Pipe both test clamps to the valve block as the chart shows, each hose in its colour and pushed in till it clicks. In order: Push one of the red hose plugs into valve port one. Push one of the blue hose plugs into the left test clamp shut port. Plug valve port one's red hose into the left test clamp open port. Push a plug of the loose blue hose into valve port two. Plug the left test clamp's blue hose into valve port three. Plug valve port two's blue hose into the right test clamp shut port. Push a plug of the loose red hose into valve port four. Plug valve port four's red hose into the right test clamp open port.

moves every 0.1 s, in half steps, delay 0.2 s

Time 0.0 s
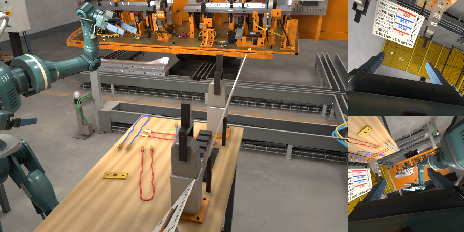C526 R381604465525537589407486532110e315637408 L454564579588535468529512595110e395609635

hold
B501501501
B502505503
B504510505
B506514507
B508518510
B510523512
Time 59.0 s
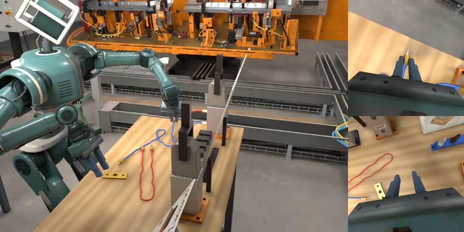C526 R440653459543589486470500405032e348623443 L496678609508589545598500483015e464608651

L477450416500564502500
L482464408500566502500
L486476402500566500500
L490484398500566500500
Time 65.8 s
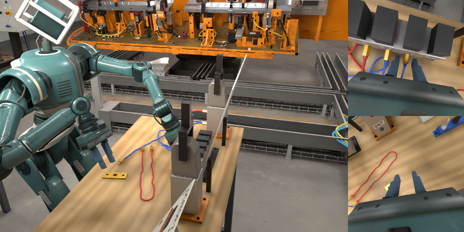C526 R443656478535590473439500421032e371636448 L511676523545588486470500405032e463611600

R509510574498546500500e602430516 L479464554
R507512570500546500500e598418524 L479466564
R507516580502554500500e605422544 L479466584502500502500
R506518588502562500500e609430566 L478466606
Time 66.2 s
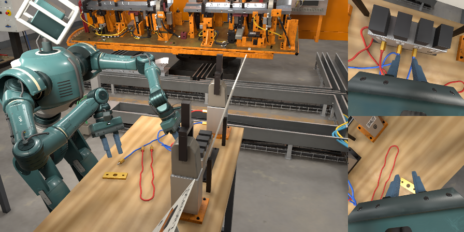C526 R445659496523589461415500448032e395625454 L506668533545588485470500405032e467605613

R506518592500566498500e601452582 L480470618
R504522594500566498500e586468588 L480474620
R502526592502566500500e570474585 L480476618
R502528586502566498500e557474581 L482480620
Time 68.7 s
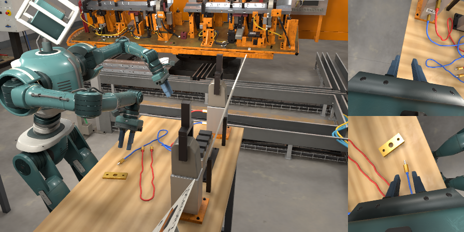C526 R445677532480589460412501547032e428605489 L493653626543589487470501405032e427604695

R494534484
R496522492
R496512494
R498506498
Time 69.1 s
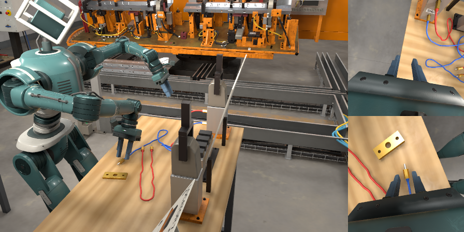C526 R442687528479590461411499546032e427609486 L493653626543589487470501405032e427603695

hold
hold
hold
R500502500
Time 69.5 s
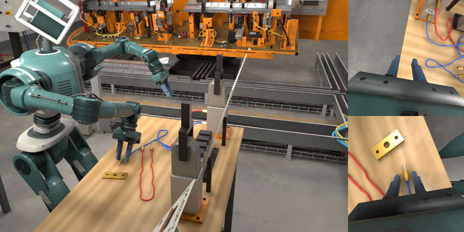C526 R442688528479590461411499546032e426609486 L493653626543589487470501405032e427603695

R500506500
R500510500498500498500
R500512500
R500500500500500500500
hold
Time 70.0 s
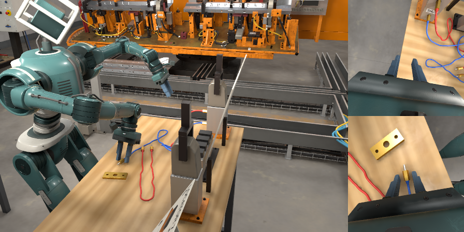C526 R442688528480589460411500546032e427609486 L493653626543589487470501405032e427603695

hold
hold
hold
hold
hold
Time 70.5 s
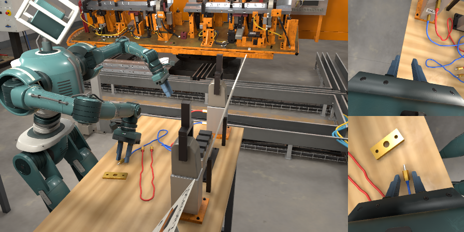C526 R442688528479589460411500546032e427609486 L493653626543589487470501405032e427603695

R500500500500500498468
hold
R502500498500500500500
hold
R500500500
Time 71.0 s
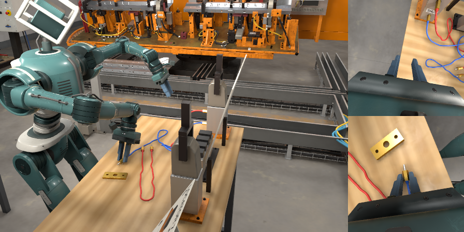C526 R442688528480590460411500546015e427609486 L493653626543589487470501405032e427603695

hold
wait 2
R500484498
R502468494500498500500
R508452480500486500500
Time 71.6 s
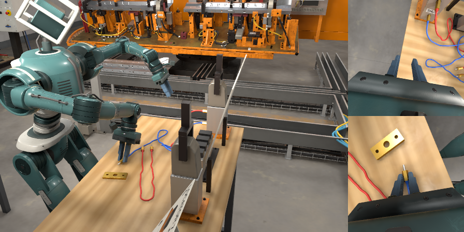C526 R442688528480590460411500546015e426609486 L493653626543589487470501405032e427603695

R517446464500470500500
R527448444500454500500
R533456429498440502500
R537466423498434502500
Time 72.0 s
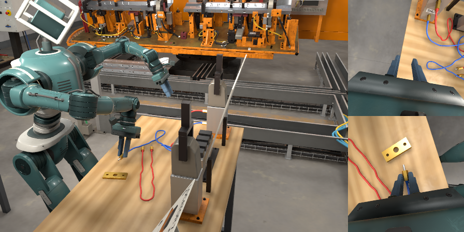C526 R445678522487590458405501531015e423601480 L493653626543589487470500405032e427603695

R541474421500434500500
R543484419500434500500
R545490419498432502500
R547496421498432502500
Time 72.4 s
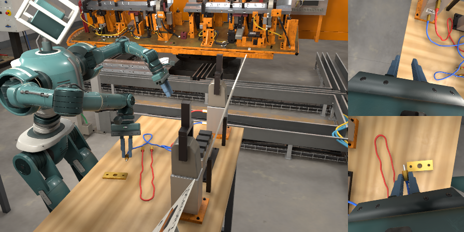C526 R453671505508590457401501484015e413594467 L493653626543589487470500405032e427603695

R549498421500434500500
R549504421500434500500e437494453
R551508423500434502500e445502461
R555512425500436502500e455510469
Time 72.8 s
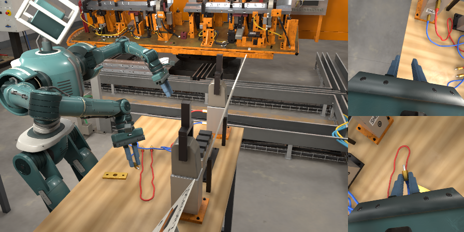C526 R462671490525590464418500443015e403593458 L493653626543589487470500405032e427603695

R557516425500438500500
R557522433500448500500
R555524445500460500500
R547522463500478500500
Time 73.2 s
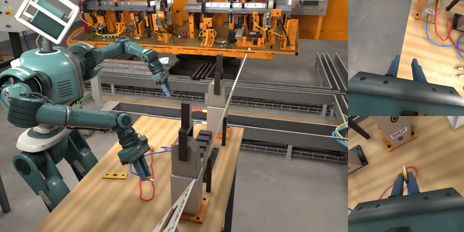C526 R476674472540590481457500410015e393596450 L493653626543589487470501405032e427603695

R536518479
R522512490500498500500
R512506496
hold
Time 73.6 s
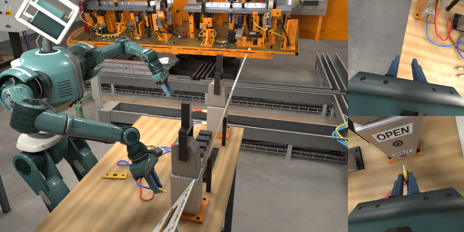C526 R485678464542590487470500405015e396599452 L493653626543589487470501405032e427603695

hold
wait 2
R502500500
R506500498500500498500
R508500496
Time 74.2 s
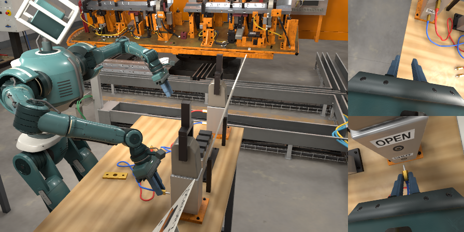C526 R486679464542590487470500404015e397599452 L493653626543589487470501405032e427603695

R510500494498500496500
R510500494
R510500494
R510500496
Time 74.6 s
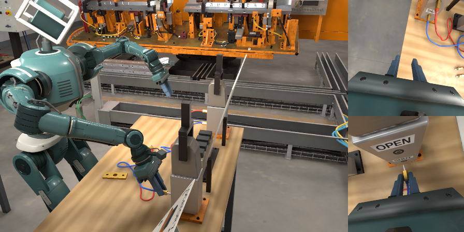C526 R488679463544589486470500404015e397600453 L493653626543589487470501405032e427603695

R510500498
R510500496
R514498496
R516496498500500498500
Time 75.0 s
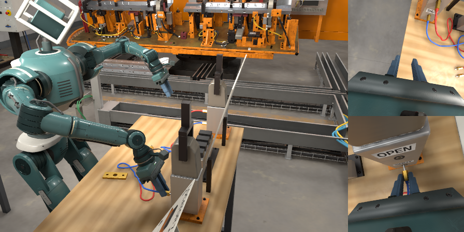C526 R490679462544589486470500405015e399601454 L493653626543589487470501405032e427603695

R516496498
R516496498
R516496498
R518496498
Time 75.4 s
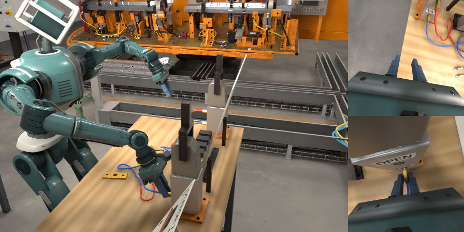C526 R492679461543589486469500405015e401601455 L493653626543589487470501405032e427603695

R522496498
R522496498
R502500500500500500500
R502498502500500498500
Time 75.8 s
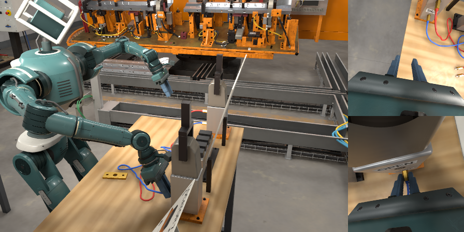C526 R493679461543589486469499405015e402602455 L493653626543589487470501405032e427603695

hold
hold
hold
hold
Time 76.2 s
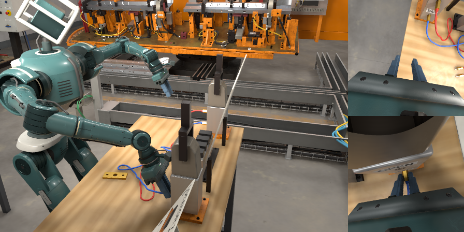C526 R493679461542589486469499405015e402602455 L493653626543589487470501405032e427603695

R502496504500498496500
R498496506
hold
hold
R500498502500500500500
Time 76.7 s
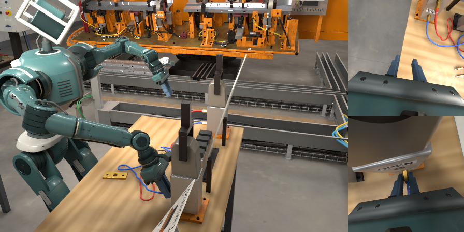C526 R493679461544589485469499405015e401601455 L493653626543589487470501405032e427603695

hold
hold
hold
R500500500
hold
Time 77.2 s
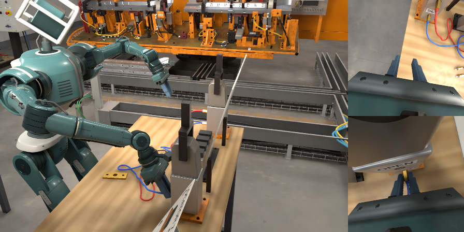C526 R493679461544589485469499405015e401601455 L493653626543589487470501405032e427603695

hold
hold
R500500500500500500517
R500498502
R498496504
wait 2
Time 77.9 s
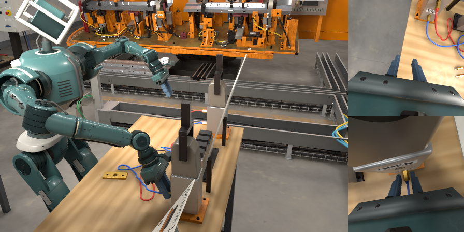C526 R493679461544589485469499405032e401601455 L493653626543589487470501405032e427603695

R498500500502498500500
hold
R500484512504498496500
R504460528508496490500
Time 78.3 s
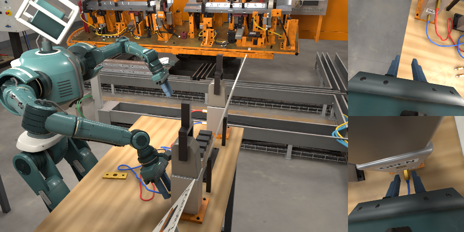C526 R493679461544589486470500405032e401601455 L493653626543589487470501405032e427603695

R509440550518496484500
R513434576532498483500
R516432596548502481500
R518432610560506483500
